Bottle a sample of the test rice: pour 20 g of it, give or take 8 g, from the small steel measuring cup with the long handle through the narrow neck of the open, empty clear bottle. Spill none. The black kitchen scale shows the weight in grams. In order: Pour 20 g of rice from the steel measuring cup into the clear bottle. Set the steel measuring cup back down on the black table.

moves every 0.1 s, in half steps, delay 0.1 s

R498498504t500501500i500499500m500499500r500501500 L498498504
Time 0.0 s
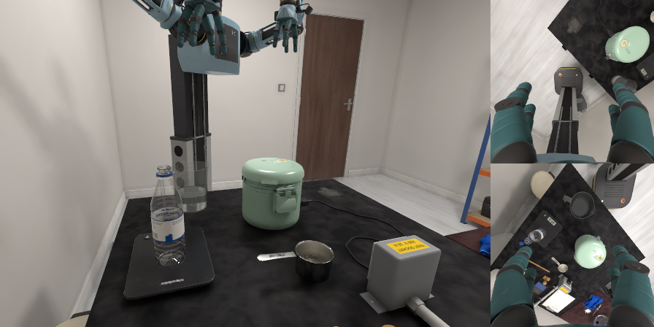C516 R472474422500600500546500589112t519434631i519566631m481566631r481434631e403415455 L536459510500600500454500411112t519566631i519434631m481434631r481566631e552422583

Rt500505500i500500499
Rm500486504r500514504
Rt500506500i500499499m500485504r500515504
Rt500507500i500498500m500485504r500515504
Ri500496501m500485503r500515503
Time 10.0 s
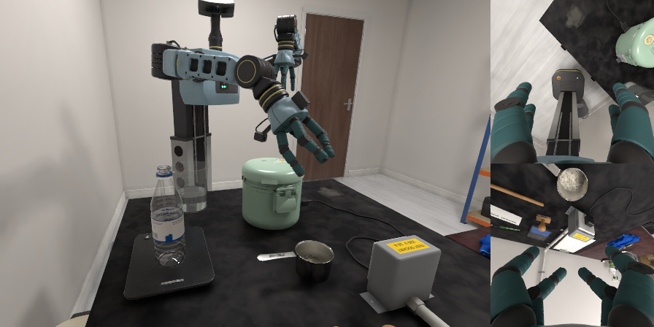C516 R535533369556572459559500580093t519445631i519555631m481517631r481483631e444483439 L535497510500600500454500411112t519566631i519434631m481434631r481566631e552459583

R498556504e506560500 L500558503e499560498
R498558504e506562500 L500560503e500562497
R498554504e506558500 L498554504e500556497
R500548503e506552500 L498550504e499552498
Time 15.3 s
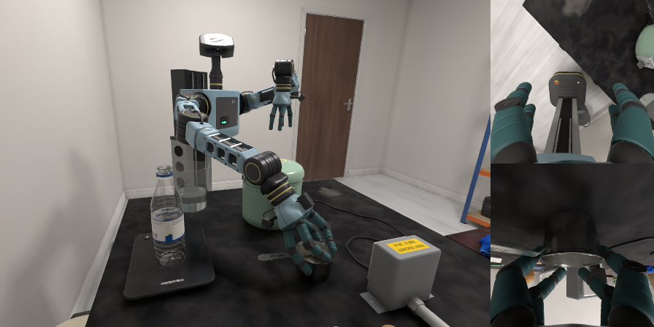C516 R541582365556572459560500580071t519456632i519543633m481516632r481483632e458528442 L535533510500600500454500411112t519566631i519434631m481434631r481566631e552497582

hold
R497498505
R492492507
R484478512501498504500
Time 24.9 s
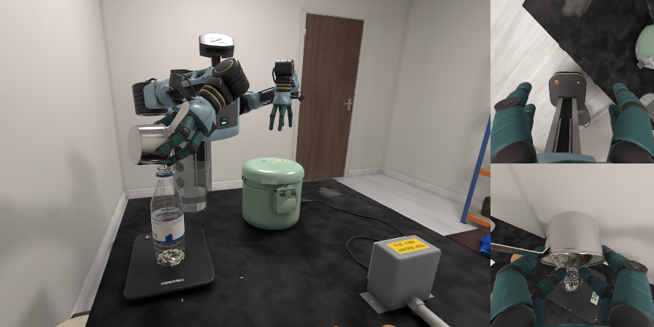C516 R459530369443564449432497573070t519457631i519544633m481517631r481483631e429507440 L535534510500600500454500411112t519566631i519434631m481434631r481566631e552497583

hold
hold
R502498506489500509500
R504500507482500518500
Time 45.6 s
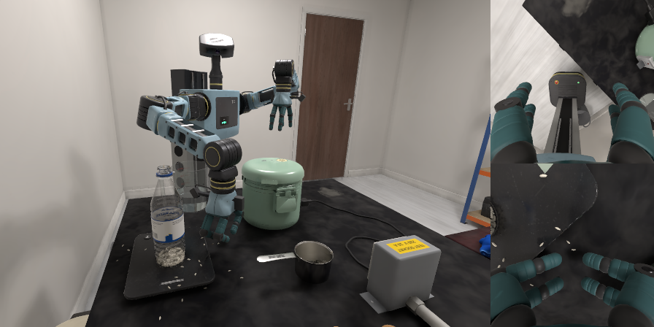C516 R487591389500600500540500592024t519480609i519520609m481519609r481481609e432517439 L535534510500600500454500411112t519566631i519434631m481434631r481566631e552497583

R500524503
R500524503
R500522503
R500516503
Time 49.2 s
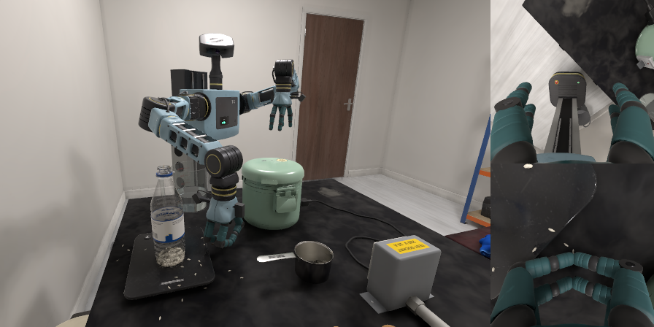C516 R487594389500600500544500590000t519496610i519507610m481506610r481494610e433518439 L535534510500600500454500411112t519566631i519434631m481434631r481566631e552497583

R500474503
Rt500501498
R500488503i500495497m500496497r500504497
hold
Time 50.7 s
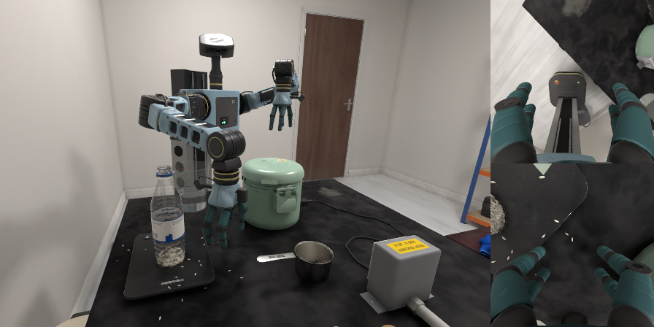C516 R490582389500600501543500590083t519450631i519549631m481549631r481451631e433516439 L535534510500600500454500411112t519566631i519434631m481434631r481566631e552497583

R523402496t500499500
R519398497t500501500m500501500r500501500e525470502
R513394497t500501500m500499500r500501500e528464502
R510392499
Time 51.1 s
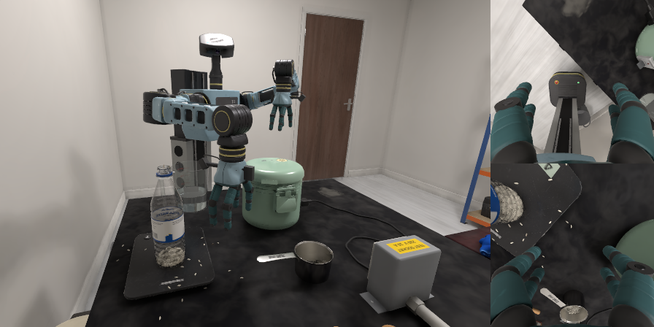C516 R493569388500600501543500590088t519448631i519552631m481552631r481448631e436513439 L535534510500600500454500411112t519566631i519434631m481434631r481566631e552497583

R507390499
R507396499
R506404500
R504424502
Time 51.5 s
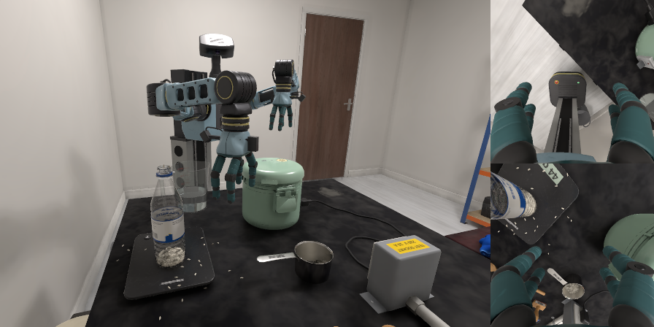C516 R494553387500600500544500590087t519448631i519552631m481551631r481449631e439507439 L535534510500600500454500411112t519566631i519434631m481434631r481566631e552497583

R504442502
R501464502
hold
hold
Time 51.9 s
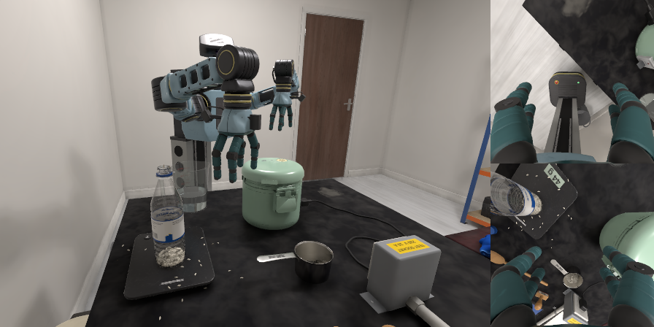C516 R495543386500600501543500590087t519448631i519552631m481551631r481449631e443504440 L535534510500600500454500411112t519566631i519434631m481434631r481566631e552497583

hold
hold
hold
hold
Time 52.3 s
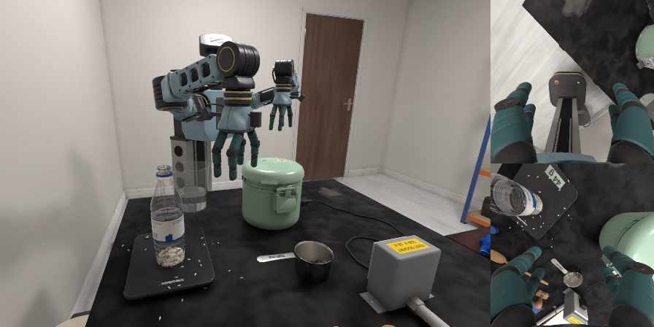C516 R495542386500600501543500590087t519448631i519552631m481551631r481449631e443503440 L535534510500600500454500411112t519566631i519434631m481434631r481566631e552497583

hold
hold
R498498504
hold
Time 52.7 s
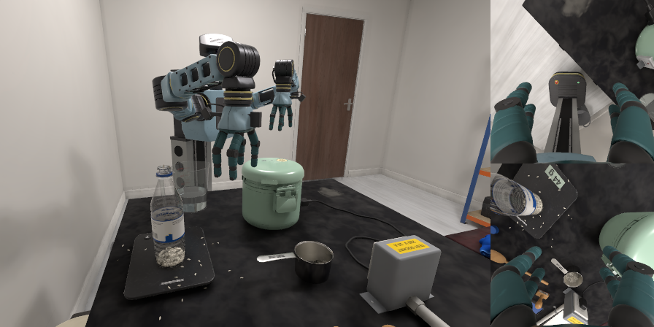C516 R495542386500600501543500590087t519448631i519552631m481551631r481449631e443503440 L535534510500600500454500411112t519566631i519434631m481434631r481566631e552497583

hold
hold
hold
hold
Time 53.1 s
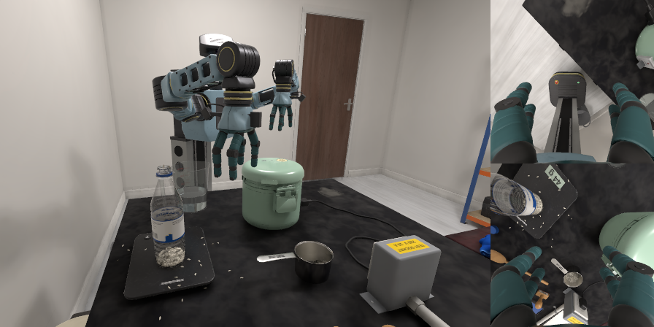C516 R495542386500600501543500590087t519448631i519552631m481551631r481449631e443503440 L535534510500600500454500411112t519566631i519434631m481434631r481566631e552497583

done
